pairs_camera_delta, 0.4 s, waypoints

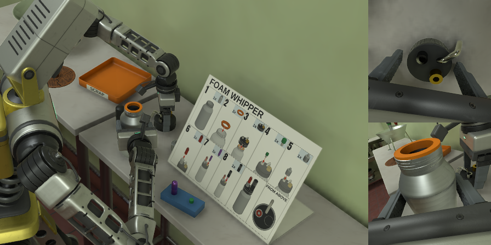R -153 3 1850, -19 -46 87, 98 -7 18, 78. L -63 -12 2007, -5 78 62, -12 -62 77, 90. Base. Camera 1262, 5 -78 -62

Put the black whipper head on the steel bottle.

R: position x=+0 y=+0 z=+0 rotation rx=-0.4 ry=-0.3 rz=-0.5 grip=-10 | L: position x=+0 y=+4 z=+3 rotation rx=-0.3 ry=+0.1 rz=+0.5 grip=-1 | base forward=+0 left=+0 turn_left=+0.0
